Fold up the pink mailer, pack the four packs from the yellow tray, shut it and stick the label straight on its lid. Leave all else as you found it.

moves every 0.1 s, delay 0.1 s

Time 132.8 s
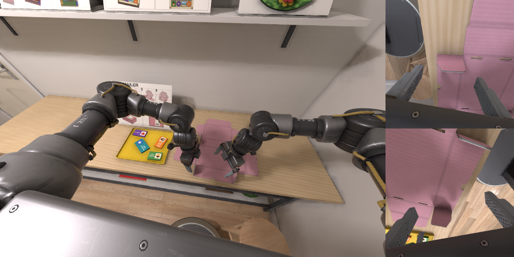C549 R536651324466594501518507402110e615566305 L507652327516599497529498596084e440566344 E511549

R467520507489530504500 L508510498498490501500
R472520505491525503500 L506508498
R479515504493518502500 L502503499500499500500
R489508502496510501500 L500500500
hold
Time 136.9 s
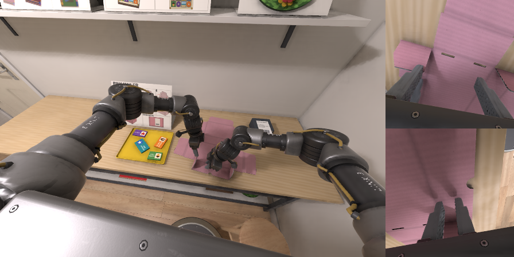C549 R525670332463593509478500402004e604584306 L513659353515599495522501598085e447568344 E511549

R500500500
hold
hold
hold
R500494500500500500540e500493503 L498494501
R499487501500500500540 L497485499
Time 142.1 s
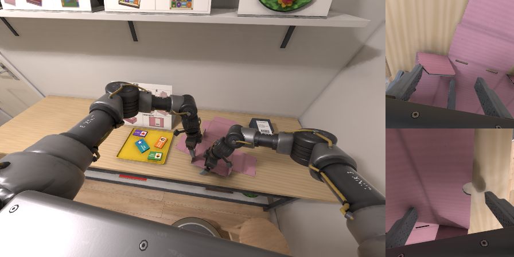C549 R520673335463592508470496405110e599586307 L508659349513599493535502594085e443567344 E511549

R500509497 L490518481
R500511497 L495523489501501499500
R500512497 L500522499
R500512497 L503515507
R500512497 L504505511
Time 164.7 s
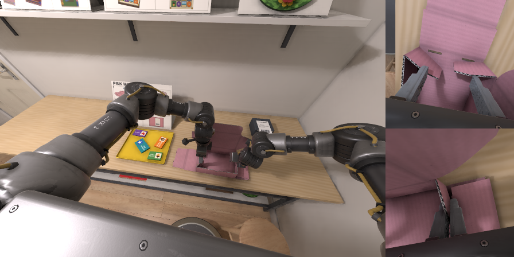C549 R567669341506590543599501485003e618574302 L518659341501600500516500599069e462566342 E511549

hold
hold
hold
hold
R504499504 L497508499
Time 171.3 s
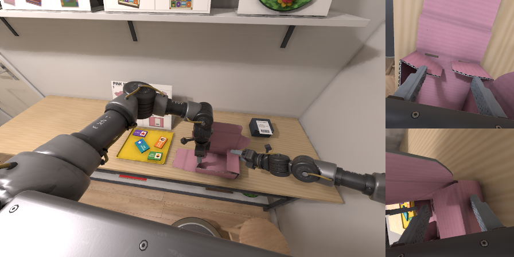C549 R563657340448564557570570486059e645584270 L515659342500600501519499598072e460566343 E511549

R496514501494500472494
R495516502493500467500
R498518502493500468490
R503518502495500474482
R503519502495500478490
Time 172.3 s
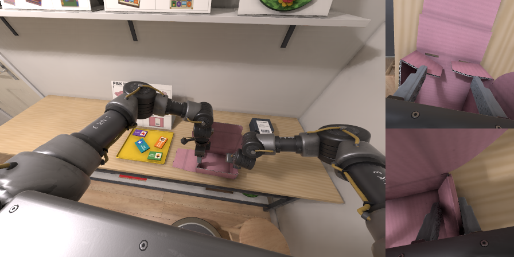C549 R564670340510589545598499480025e614579303 L516659342500600501519499598073e461566343 E511549

R504501501501501511490
R505499501501500509490
R505498500500500502490
R503497501499500491492
R503497502498500487492
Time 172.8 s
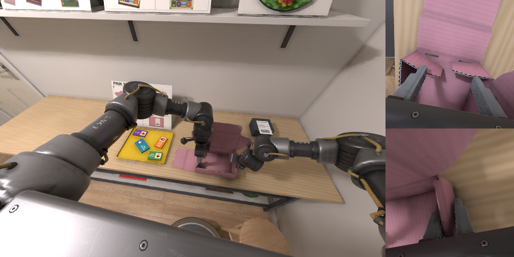C549 R565669340500589546597510480014e619578300 L515659342500600501519499598073e460566343 E511549

R502497503499500492494
R502499503500501498495
R502500502500500500495
R502499502500500500495
hold
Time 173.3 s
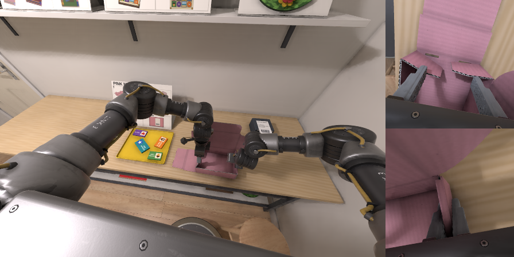C549 R565669340510589544598499480009e614578303 L515659342500600501519499598073e460566343 E511549

hold
R501499502501500502500
hold
hold
L499501499e500495501
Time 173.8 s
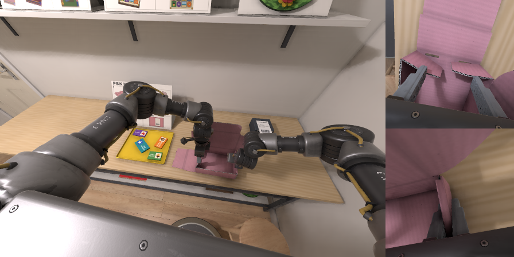C549 R565669340510589544598499480008e614578303 L515659342500600501519499598073e460566343 E511549

L497490498500502500503e499486502
L492483497502509501500e494481503
R501499499 L486480496504518501500e490478504
R502501498 L482488494505526501500
R505500499 L483494496506530502500
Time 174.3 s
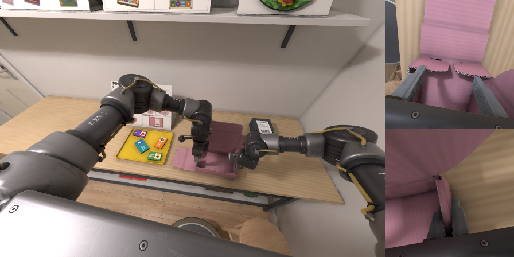C549 R566668339509589544598500480008e615577302 L511652340499600504535496593076e456557344 E511549

R511501498 L487499496507531502500
R517501497 L493500495507532502500
R522501495 L498499494507532502500
R524500495 L500500494507531503500
R525501494e522494485 L495503497507530503500e503496500
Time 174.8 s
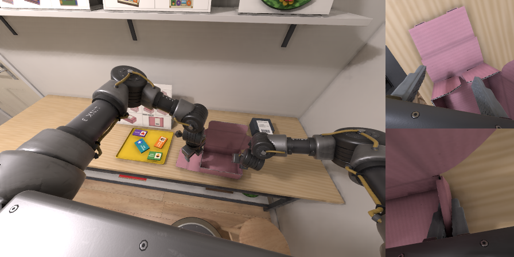C549 R573668338509589544598500480008e623576297 L507651337502599516580489559076e456554344 E511549

R525501495 L489507502507530504500
R523501496 L480512508507528505500
R519501496 L472516513507527506500
R513500497 L465517517507527506500
R508500498 L462518517507526506500
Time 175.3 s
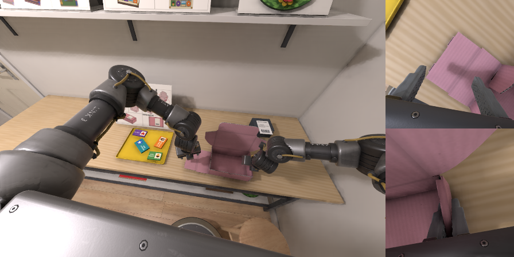C549 R585669336509589544598500480008e632574290 L498657341504596527599493511076e447556345 E511549

L463523516507522505500
L470528512505517504500e462526496
L482529507503510502500e473530494
L494525503501504501500
L500518500
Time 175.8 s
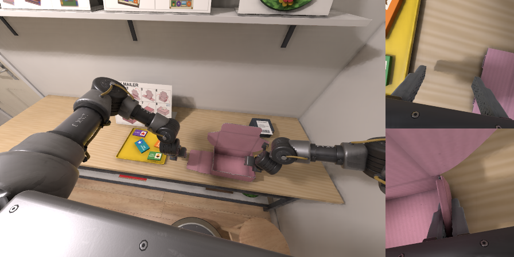C549 R587669335509589544598500480008e634574289 L484669347507594534598500480076e433567343 E511549

L501511499
hold
hold
hold
hold
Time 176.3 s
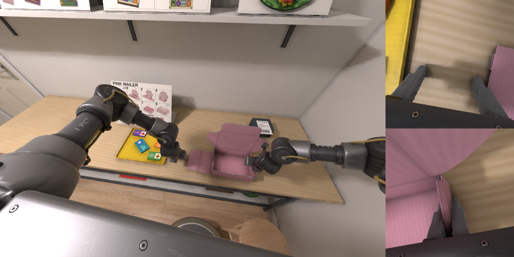C549 R586669335509589544598500480008e633574289 L484673347507594534598500480076e433570343 E511549

L500500500
R501499498
hold
hold
hold
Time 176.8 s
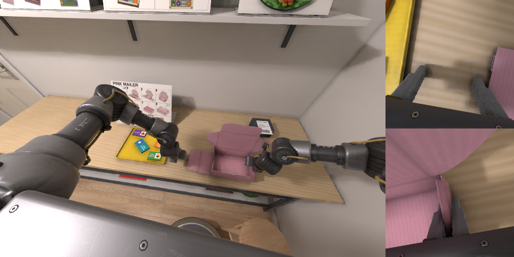C549 R587669335509589544598500480008e634574289 L484673347507594534598500480076e433570343 E511549

L506501499
L512502499
L514502498
L512501498
L508497499
L505492500
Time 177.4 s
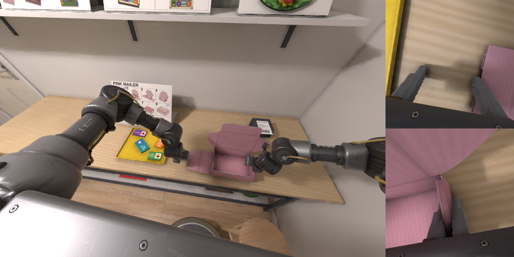C549 R587669335509589544598500480008e634574289 L488674347506594534598500480075e438570343 E511549

L506486499
L509481497
L512477497
L516474497
L521474497
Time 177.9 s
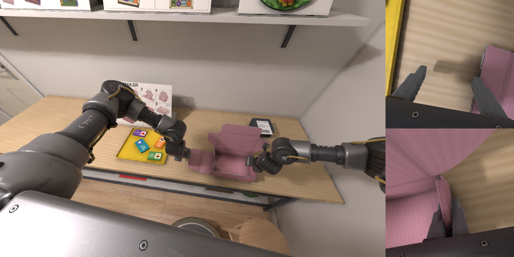C549 R587669335510589544598499480008e634574289 L491665346506594534598501480074e442564344 E511549

L521476498
L501489505502500499500e500489501
L480502514504500499500
L469517521506500498500
L472526522507500498500
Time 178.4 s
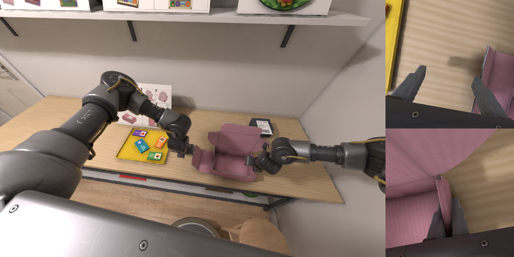C549 R586669335509589544598500479008e633574289 L491660349507593537598500480076e437561345 E511549

L484529517507500499500
L497525511505500499500
L502515505503500499500
hold
L499500500
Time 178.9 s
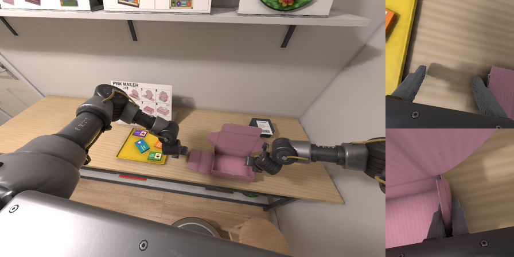C549 R586669335509589544598500480008e633574289 L486671355509589544598500480076e432570343 E511549

L499500500
hold
L503501500
L508503499
L509502498
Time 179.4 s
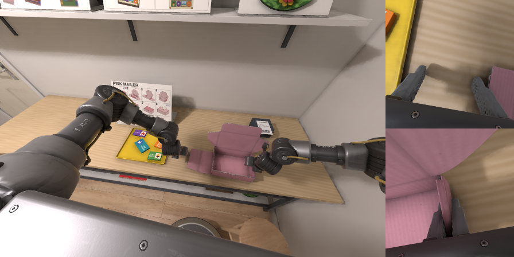C549 R587669335509589544598500480008e634574289 L487671355509589545598500480076e434571343 E511549

L508498498
L506492499
L506488499
L510485498500500499500e509488503
L514482497500500497500
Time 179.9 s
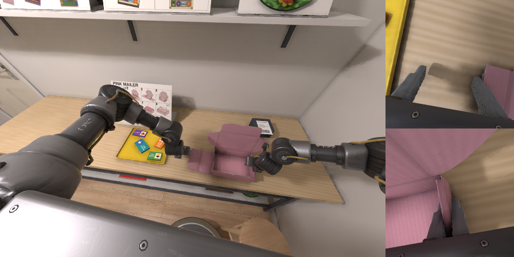C549 R587669335510589544598499480008e633574289 L491668355509589545598500480075e437568343 E511549

L520482495498500492500
L526487494497500485500
L531493493495500479500
L533497493495500474500
L535499493494500471500e458529487
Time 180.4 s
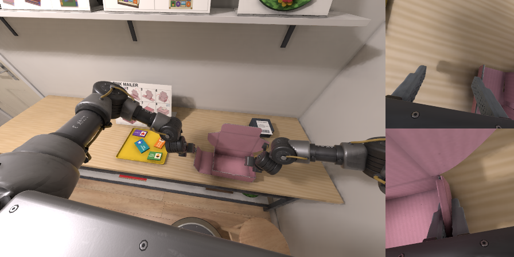C549 R587670335510589544598499480008e633574289 L503662352529587540595477481075e428570342 E511549

L536499493494500468500e462535483
L537499493495500468500
L536499494496500471500
L529499495497501478500
L515499498498500488500
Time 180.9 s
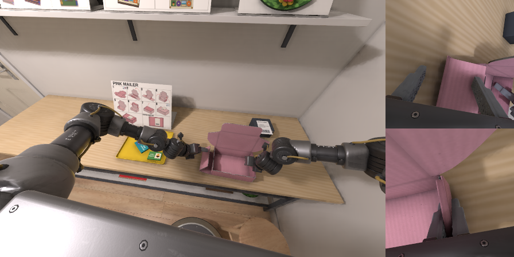C549 R587669335509589544598500480008e634574289 L521662349568565532572432486075e416587334 E511549

R499500500 L504499499500500495500
hold
hold
hold
hold
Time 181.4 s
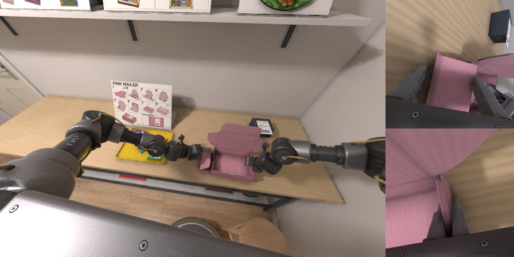C549 R587669335509589544598500480008e634574289 L523661348573560532567427486076e415589333 E511549

L500504500498500491500
L500507500496500483494
L499507500497500484500
L501502500499500490489
L505499499500500497500
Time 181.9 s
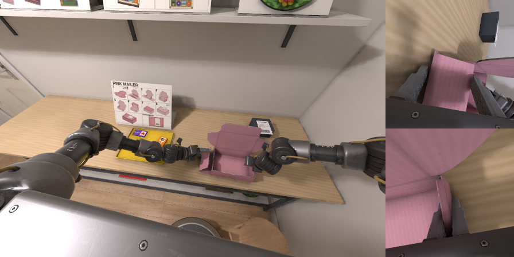C549 R587669335510589544598499480008e634574289 L523663348583547530551415489065e412597328 E511549

L508496498500500501500
L509493498501500506500
L509492498502500511500e515482515
L512492497503500517500e526474521
L515492497504500520500
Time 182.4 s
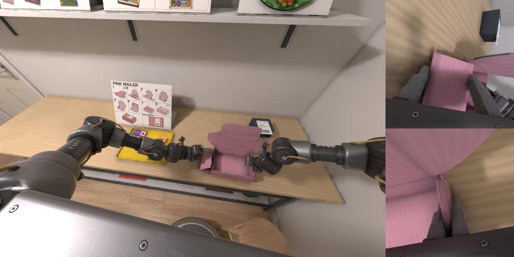C549 R587669335509589544598500480008e634574289 L527660347576557531562423488065e418591333 E511549

L511495498503500514500
L505498500501500506500
L499500500
hold
hold
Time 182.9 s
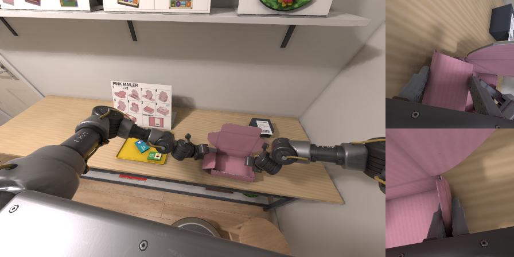C549 R587669335509589544598500480008e634575289 L530659347569565533571431486065e424586337 E511549

hold
hold
L502500499
hold
hold
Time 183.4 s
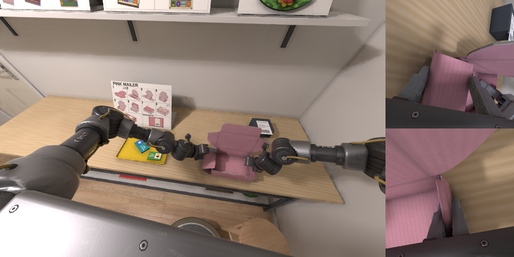C549 R587669335509589544598500480008e634575289 L530659347569565533571432486065e424587337 E511549

hold
hold
L508498498501500506497
L514496497502500511495
L518497497503500512500
L517501497502500510495
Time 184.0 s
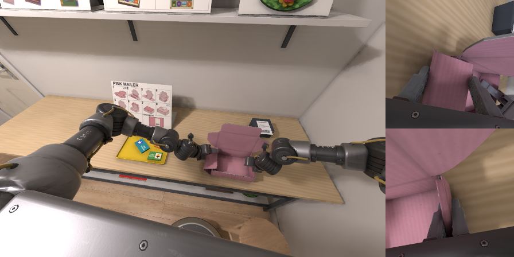C549 R587669335510589544598500480008e634575289 L534658346562570534578439484061e434583339 E511549

L513504497501500508500
L508506498502500510494
L506510499503500518500e549488502
L505514500505500525483e566486498
L501516501505500525500e563491493
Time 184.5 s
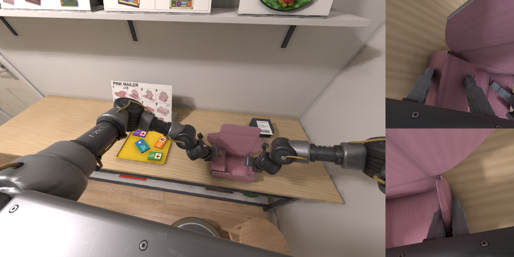C549 R587669335510589544598499480008e634574289 L539662345545581537589459482044e456578340 E511549

L499517500504500522490
L497520501504500523500
L498519500504500524500
L499513500
L500507500501499504490
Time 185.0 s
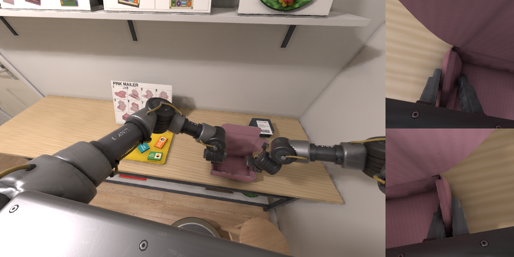C549 R587669335510589544598499480008e633574289 L538669345510589544598500480029e481578332 E511549

L497503501499500494490
L494502501498500491490
L494501501498500491490
L496500501499499494490
L498499501501500503490
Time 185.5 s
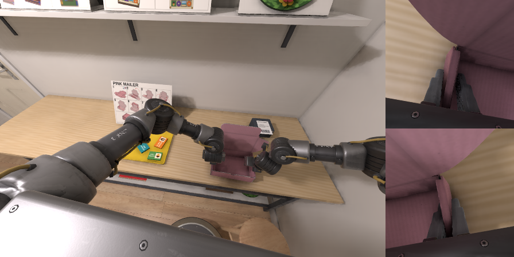C549 R587669335510589544598499480008e634574289 L536669345519588543597489480019e471579336 E511549

L498498501502500512491
R500498499 L499498501502500511492
L499499500501500506493
R498498500 L498499500501500502494
R497498501 L499500500500500501495
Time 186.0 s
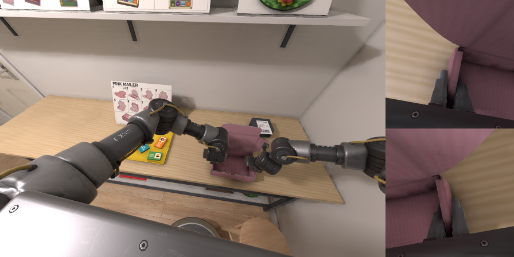C549 R586669335510589544598499480008e633574289 L535668346509589544598500480009e477578334 E511549

L500500500500500500495
hold
hold
R495499501 L497500501
R489499503 L491500504
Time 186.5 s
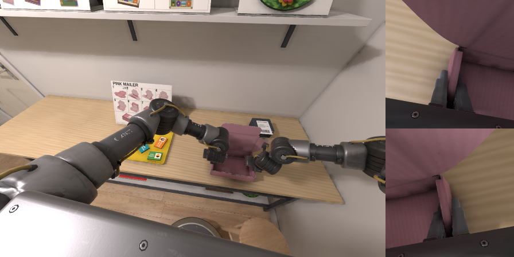C549 R586669335510589544598499480008e632574290 L535668346509589544598500480009e477577334 E511549

R481499507 L483500508
R474499510 L476500511
R467499512500500501500 L469500513
R463499514 L465501515500501500500e467493511
R461499515500501501500 L463501516
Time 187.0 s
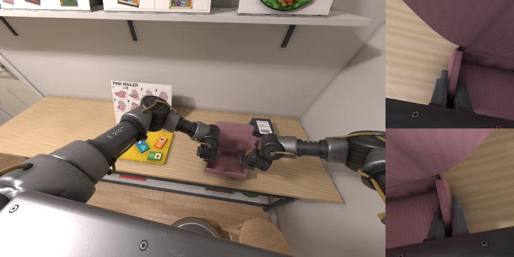C549 R575669340510589544598499479008e621576299 L524668350509589545598500480009e465576339 E511549

R461499514e464502521 L463500516
R464499513 L467500514
R469499511 L472500512
R477499508 L480500509
R485499505 L488499506
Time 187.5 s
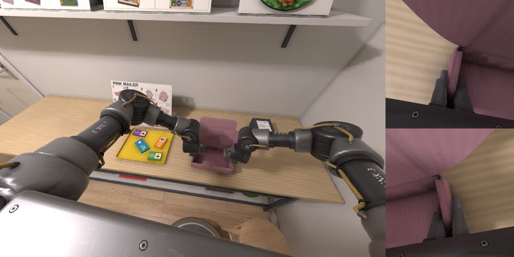C549 R559669346511589544598499478008e605578307 L507668358510589544598500479009e449573342 E511549

L495499503
L499500501
L501500500500500500500
R498499500
R498499500
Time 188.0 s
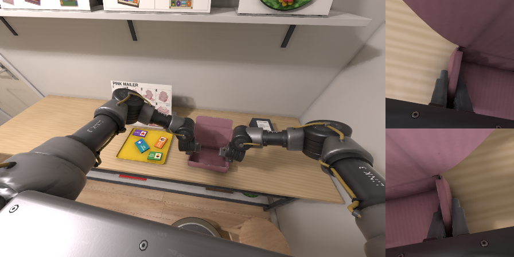C549 R556669348511589544598499478008e603578308 L504668359510589545598500479009e446573342 E511549

R499500500501500500500 L499501500501500502500
R501501499501500497500 L498503500502500504500
R504502499502500494514 L496504501504500505514
R507503499504500493507 L493505502506500505507
R508505499506500494500 L491508502508499504500
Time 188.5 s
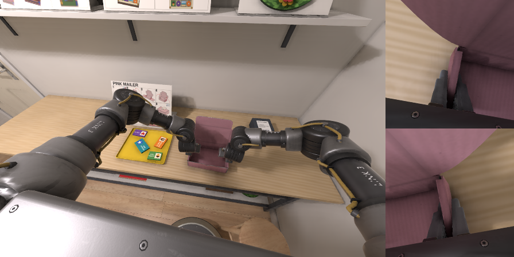C549 R556669348514588546598496479020e601579309 L504669359508588547598503478014e448574342 E511549

R504507499506500497500 L495508501507500502500
R505509499 L496508501505500502500
R505511498501500498500 L495510501
R505511498 L495511501
R505512499 L495511501
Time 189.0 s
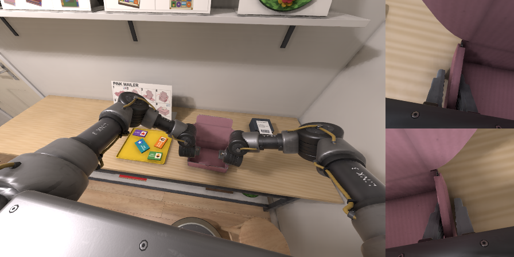C549 R557671348516585551598495478017e601581309 L504671360507584553597505478017e450576342 E511549

R505511499 L495511502
R505510499 L495511502
R505510499 L495511502
hold
R505510500
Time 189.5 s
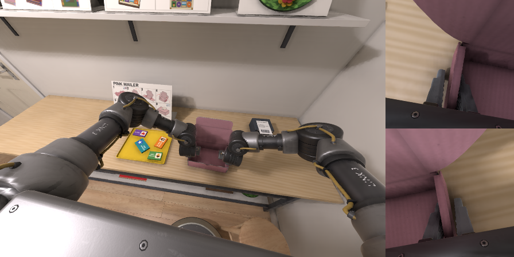C549 R557671348515585550598495479016e601581309 L503671360507585552597505478017e450576342 E511549

R505511500 L495511503
hold
hold
hold
hold
R501506501504500501513 L500507502504500497513
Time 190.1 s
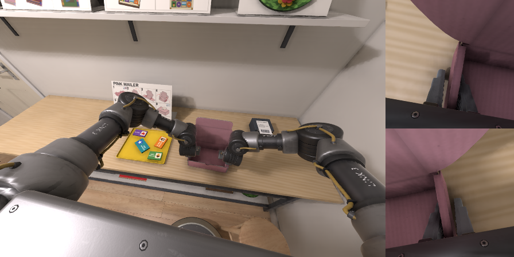C549 R557671348515586549598495479016e601581309 L503671360507586551597505478017e450576343 E511549

R497502501505500504500 L504502501503500494500
R496495502505500503500 L504496501503500495500
R498490501 L503491501
R499490501503500500500 L502490501503499499500
R499493500501500500500 L501492500501500500500e503493501
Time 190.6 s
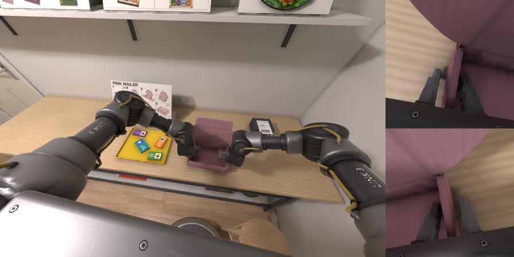C549 R555668347511585552598500479029e603579307 L505669359511585552598500478030e447574342 E511549

R500496500 L500496500500500500500e502494501
hold
hold
L500500500
hold
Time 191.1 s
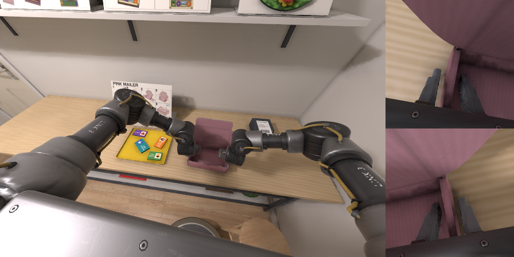C549 R555667348511585552598500478029e603579307 L505668359511585552598500479030e448573342 E511549

hold
R500501500499500500500
hold
hold
L499500500
hold
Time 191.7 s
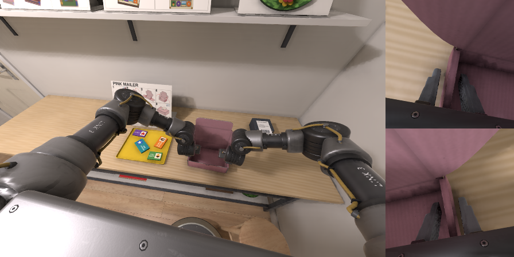C549 R555668348511585551598500479029e603579307 L505668359511585552598500479030e448573342 E511549

hold
hold
R500488498 L500487498
R500475496 L499473496500500500540
R501462494e502472508 L494459493500500500540
R504458491500500501500e500455510 L487455488500500500537
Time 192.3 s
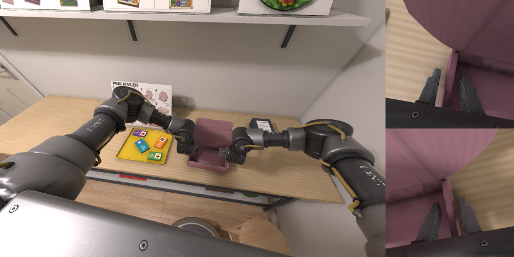C549 R555661347511585551598500479029e604573309 L504661358512585552598500478043e447567343 E511549

R514460486497499503500e513445504 L475461482e491463504
R525468480494498505500e535453490 L461474478e486465503
R534477476491498507500 L451487479498498500500e472476501
R538483475490498508500 L448495485496495500500e457489499
R540486475490497509500e565495453 L445501497490488498500e436494493
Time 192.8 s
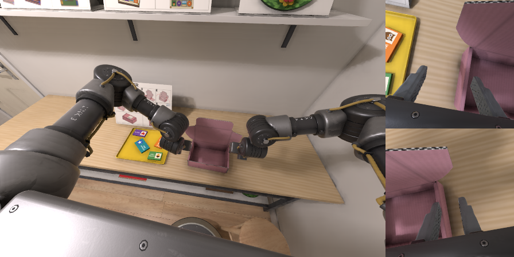C549 R566643338503589545598506481029e622553302 L487645349512585551598499480072e435552345 E511549

R538486476491497509500e561496449 L444505508484481496500e422500485
R536489476492497508500 L444509514481478495500e422504478
R531488479493498507500 L446508517481478495500
R525491484494498506500 L448507519481478496500
R518495489496499504500 L450508519481478496500
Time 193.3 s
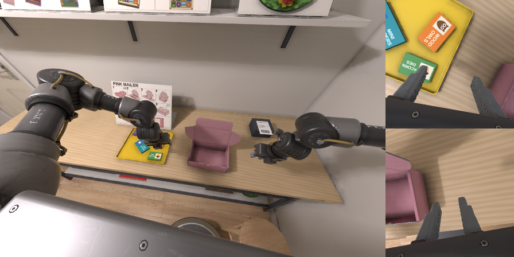C549 R584638326488594532597518483029e646552279 L459649355504596528599491515072e400554336 E511549

R510498495 L450508519482479495500
L450508519483479495500
R499500500 L450508518483480496500
L453507517483481496500
L463505514486484497500
